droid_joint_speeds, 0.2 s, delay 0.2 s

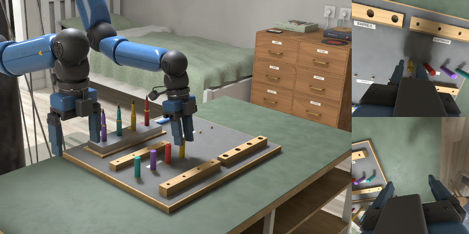R joints -5 30 78 -1 -108 4, 611 -187 1015, 0 0 -100, 0 -100 0, 94. L joints 0 17 76 1 -81 0, 593 202 900, 20 0 -98, 0 -100 1, 34. Torso joints 811. Base. Camera 1453 -784 1474, -63 69 -36, 73 68 3

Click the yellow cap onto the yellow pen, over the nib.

[0.00, 0.00, 0.01, 0.00, -0.01, 0.00, 0.00, 0.00, 0.00, -0.08, 0.00, 0.08, 0.00, 0.64, 0.000, 0.000, 0.000, 0.00]
